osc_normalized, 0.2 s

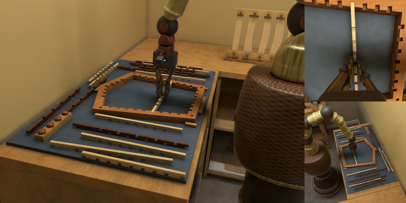R 504 -28 47, 0 0 -100, -100 -7 0, 14. Base. Camera 181 1062 537, 29 -86 -42, -94 -34 4

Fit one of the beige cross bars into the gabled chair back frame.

[0.000, 0.000, 0.000, 0.000, 0.000, 0.000, 0.64, 0.000, 0.000, 0.000]
